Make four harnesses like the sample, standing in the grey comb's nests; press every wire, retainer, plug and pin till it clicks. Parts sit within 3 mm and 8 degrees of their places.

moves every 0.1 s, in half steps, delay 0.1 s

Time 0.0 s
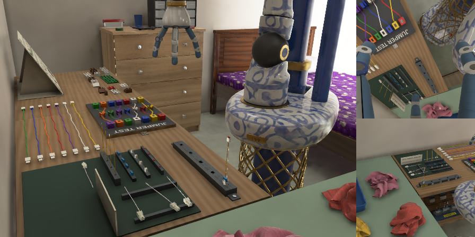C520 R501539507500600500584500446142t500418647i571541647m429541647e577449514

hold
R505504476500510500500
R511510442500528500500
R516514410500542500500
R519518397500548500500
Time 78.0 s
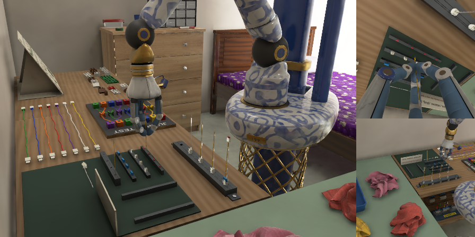C520 R482579453505599489542488410000t500494646i506504646m493504646e532462488

R582500559490500494500
R580504533493500496500
R571510506
R562512484
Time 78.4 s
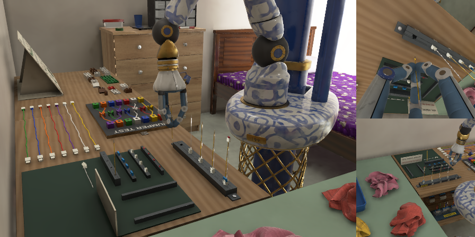C520 R500579465507598482541480411000t500494646i506504646m493504646e543455497

R545512471
R528508471
R512506483
hold
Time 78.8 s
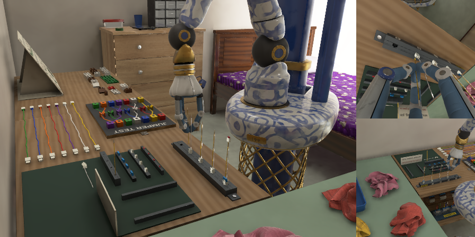C520 R510581460508598482541480411000t500494646i506504646m493504646e546454495

hold
hold
R500500500500500502500
hold
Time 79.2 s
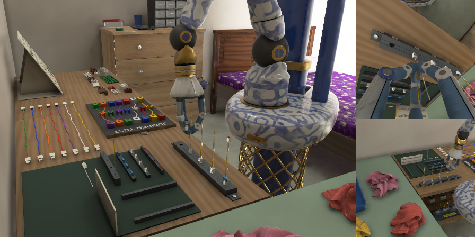C520 R510582460508598482541480411000t500494646i506504646m493504646e546455495

R500504500500500502500
R500506500
hold
hold
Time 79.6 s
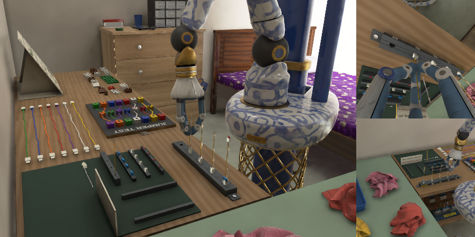C520 R510583460507598482541481411000t500494646i506504646m493504646e546455495

R500500500
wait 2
R501502498504500501500
R501502494509500502500
R500502492511502502500
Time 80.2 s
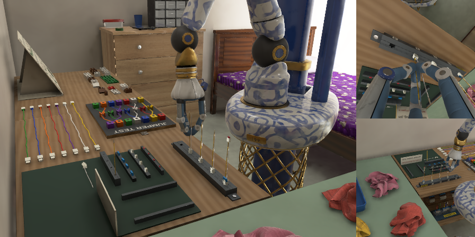C520 R511583459507598484541483411000t500494646i506504646m493504646e545455494

R501502494511502502500
R501504496508500500500
R501504498
hold
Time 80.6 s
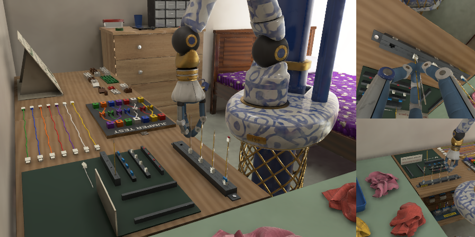C520 R511584458506599490541489410000t500494646i506503646m493504646e545455491

hold
hold
Rt500501500i498499500m502498499
Rt500499500i499500500m501500500
Ri501500500m499501500
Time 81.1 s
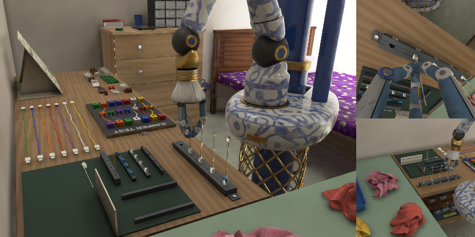C520 R511584458506599490541489410000t500494646i506504647m493504646e545455491

Rt500498500i501501500m498501500
Rt500498500i502501500m498501500
Rt500497500i503502500m497502500
Rt500495500i505503499m496502500
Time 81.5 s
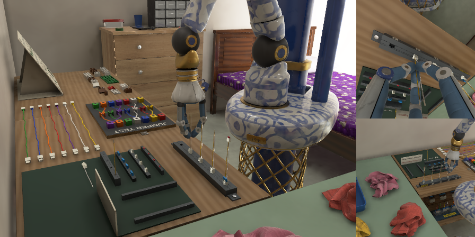C520 R511584458506599490541489410002t500492646i507504647m491505647e545455491

Rm497502500
Rt500497500i503502500
Rt500498500
hold
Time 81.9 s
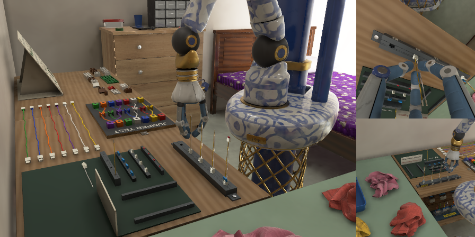C520 R511584458506599490541489410011t500487646i512507646m488507647e545455491

hold
R501512498505500503500t500498500i502501500m499501500
R503524493510498506500
R503530493512498507500
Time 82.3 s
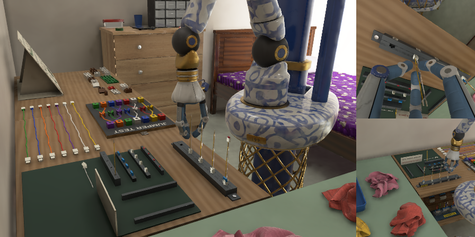C520 R511585458505599492541490409013t500485646i512507647m487507647e545456490

R501528494512498507500
R503522495509498504500m499500500
R501516496505498503500
R501508496
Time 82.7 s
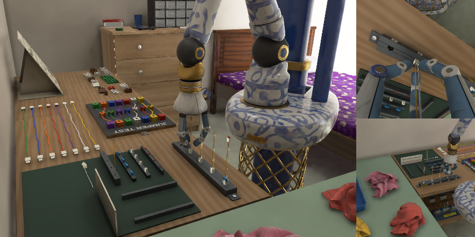C520 R511590457501600499543499410016t500484646i514508647m486508647e543458483

R501504494
R499506496
R500512498
R500514500
